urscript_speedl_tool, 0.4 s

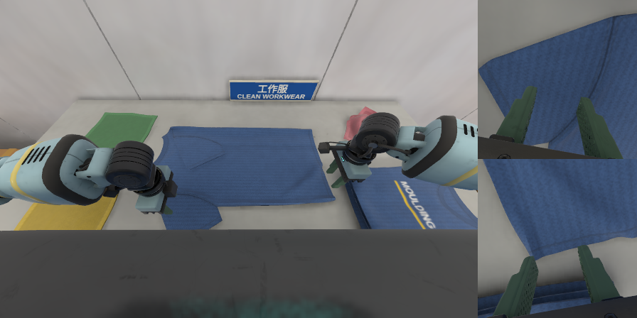R 312 475 254, 0 100 -1, 1 1 100, 44. L -205 471 169, 0 100 0, 0 0 100, 44. Base. Head 0 55. Camera 1360, 0 82 57, 100 0 0

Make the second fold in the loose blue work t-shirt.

speedl(in_tool([0.000, 0.000, 0.000, 0.00, 0.00, 0.00]), a=5) # right
rq_move(154) # right
speedl(in_tool([0.000, -0.001, 0.000, 0.01, 0.00, 0.00]), a=5) # left
rq_move(153) # left
set_base([-0.057, 0.000, 0.000])
set_head([0.00, 0.00])
